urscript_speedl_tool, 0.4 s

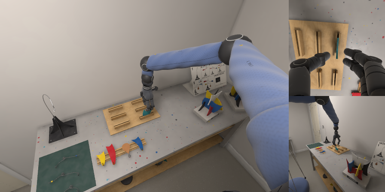R 17 782 721, 0 100 0, 42 1 -91, 36, tips 0 -30 176, 15 29 178, -15 28 178. Base. Head -15 43. Camera 923, 0 69 73, 100 0 0

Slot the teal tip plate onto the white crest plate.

speedl(in_tool([-0.001, 0.004, 0.114, -0.03, 0.01, 0.00]), a=5)
rq_move(212)
set_thumb([0.000, 0.014, 0.000])
set_index([0.000, -0.016, 0.000])
set_middle([0.000, -0.014, 0.000])
set_base([0.000, 0.000, 0.000])
set_head([0.00, 0.00])
